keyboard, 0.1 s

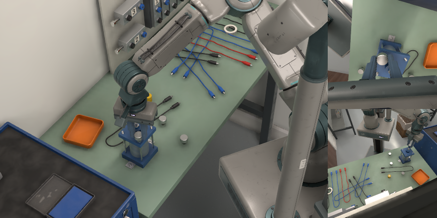R -129 1188 993, 0 100 0, -96 0 27, 24. Base. Camera 1336, -4 74 67, 100 5 0

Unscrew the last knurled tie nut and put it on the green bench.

> d1 r1 q11 x23
